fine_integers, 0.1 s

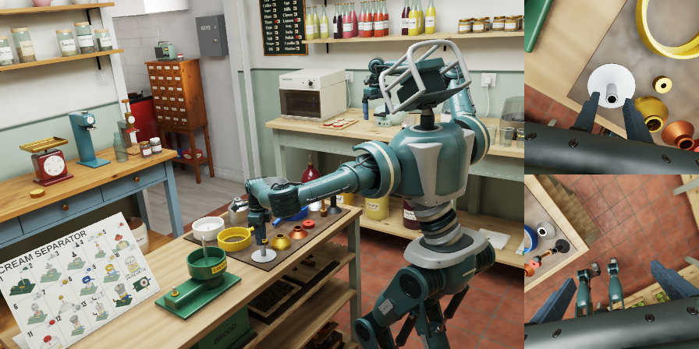R 476 -203 397, 0 0 -100, 0 -100 0, 110. L 343 483 84, 1 0 -100, 67 -74 1, 36. Base. Camera -955 1120 870, 83 -43 -35, -49 -87 -10
47582,-20280,39718,-31413,9,-6,11000,34309,48252,8393,29217,11332,146,3560,0,0,0

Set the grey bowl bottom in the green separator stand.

47590,-20288,39714,-31411,10,-6,11000,34288,48054,6729,29217,11331,152,3560,-4,-2,0
